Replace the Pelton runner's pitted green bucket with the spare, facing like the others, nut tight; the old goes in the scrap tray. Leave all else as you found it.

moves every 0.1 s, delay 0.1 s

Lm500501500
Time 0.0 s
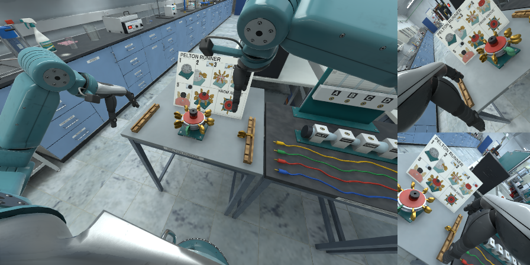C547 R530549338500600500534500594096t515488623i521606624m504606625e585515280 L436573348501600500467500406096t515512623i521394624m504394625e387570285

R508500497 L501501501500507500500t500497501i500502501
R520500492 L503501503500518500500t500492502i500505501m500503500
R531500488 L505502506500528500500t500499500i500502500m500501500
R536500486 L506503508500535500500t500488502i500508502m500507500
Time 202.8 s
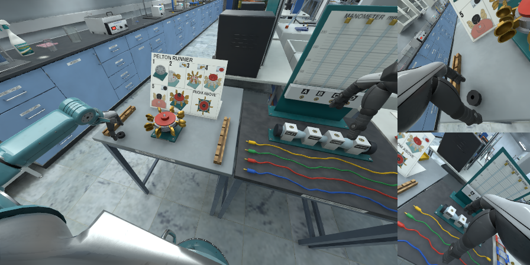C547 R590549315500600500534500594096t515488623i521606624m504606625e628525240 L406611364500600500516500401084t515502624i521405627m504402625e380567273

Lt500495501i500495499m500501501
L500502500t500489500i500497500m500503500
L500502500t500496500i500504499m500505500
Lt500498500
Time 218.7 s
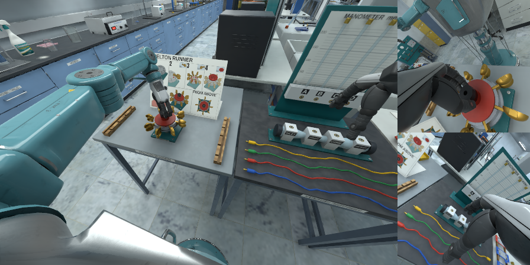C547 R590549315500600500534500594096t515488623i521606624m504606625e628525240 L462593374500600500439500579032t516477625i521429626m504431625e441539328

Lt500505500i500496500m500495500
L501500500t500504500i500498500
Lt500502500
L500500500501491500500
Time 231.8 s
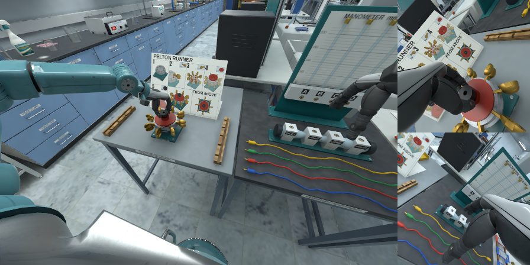C547 R591549315500600500534500594096t515488623i521606624m504606625e628525240 L462593374499600500432499427028t515475624i521431625m504433624e396526309

L501500500500540500500e509528509
L501501500499545500500m500501500
L500501499499550500500
L500500499500555501500
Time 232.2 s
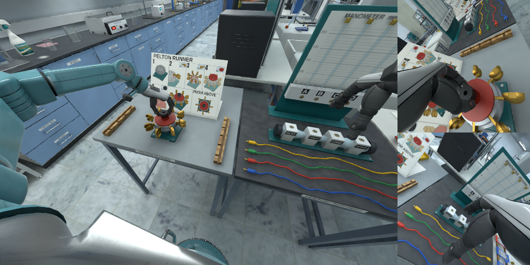C547 R590549315500600500534500594096t515488623i521606624m504606625e628525240 L462593374500600500401500484028t516475624i521431625m504432625e403536315

L501500500500555501500
L501500500499552501500
L500501499499547501500t500489498i499508498
L500500500500538501500t500497500i500502500m500501500
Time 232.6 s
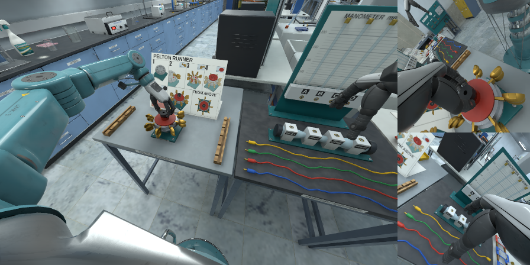C547 R590549315500600500534500594096t515488623i521606624m504606625e628525240 L463593374500600500417500556028t516475624i521431625m504432625e427539326

L500500500500526502500t500501500i500499500m500499500
L500500500500513502500t500501500i500498500m500498500
L499500500t500501500i500498500m500497500
Lt500501500i500497500m500497500
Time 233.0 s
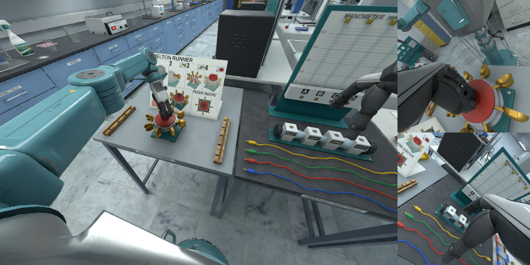C547 R590549315500600500534500594096t515488623i521606624m504606625e628525240 L463594374501600500439501579032t516478625i521429626m504431625e442539328

L499500500501500501500t500503499i500497500m500496500
hold
hold
L500500501500487500500m500499500e475496498
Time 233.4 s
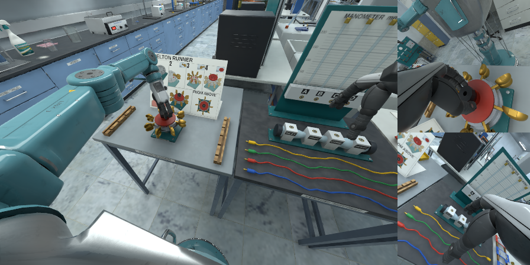C547 R590549315500600500534500594096t515488623i521606624m504606625e628525240 L462594374500600500439500579039t516480624i521426626m504427625e440539328

L500500501500475500500
L498500499500469500500t499500501
L499500499501464500500
L500500500501454500500
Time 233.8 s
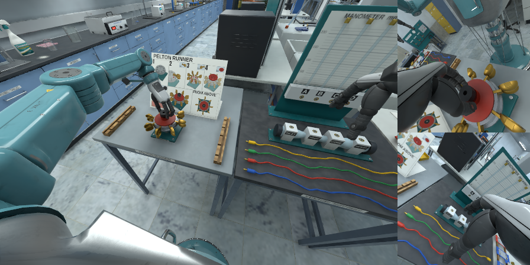C547 R590549315500600500534500594096t515488623i521606624m504606625e628525240 L462594374499600500420499559040t516481624i521426626m504426625e426538325

L500499500501446499500e441493472
L499499500501445498500
L500499499501448498500
L501500499501454499500
